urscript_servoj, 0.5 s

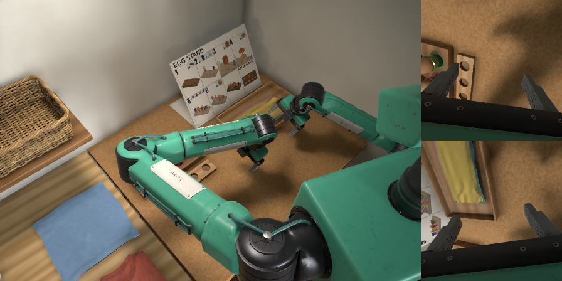R joints 41 28 -47 108 -140 92 -60, 603 -115 152, 36 16 -92, -85 -36 -39, 101. L joints 77 29 -97 117 59 -90 22, 503 86 149, 26 12 -96, -89 -36 -28, 101. Torso joints 719. Base. Camera -76 412 1070, 58 -21 -79, -33 -94 1
servoj([0.7111, 0.4899, -0.8226, 1.8891, -2.4519, 1.6113, -1.0469]) # right
rq_move(21) # right
servoj([1.3489, 0.5114, -1.6910, 2.0358, 1.0279, -1.5747, 0.3852]) # left
rq_move(21) # left
set_torso([0.719])
set_base([0.000, 0.000, 0.0000])

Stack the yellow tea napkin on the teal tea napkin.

servoj([0.7300, 0.4315, -0.9508, 2.0277, -2.5120, 1.6914, -0.8452]) # right
rq_move(2) # right
servoj([1.3428, 0.7240, -1.7149, 2.3085, 1.0114, -1.5991, 0.4426]) # left
rq_move(9) # left
set_base([0.000, 0.000, 0.0001])
